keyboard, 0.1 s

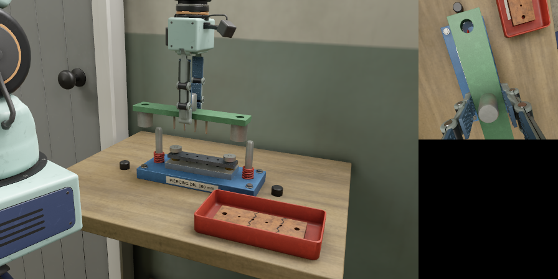R -32 189 759, 0 100 -1, -36 -1 -93, 43. Base. Camera 355, 1 31 95, 100 -3 0

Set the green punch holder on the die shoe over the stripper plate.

> d7 f2 w5 x9
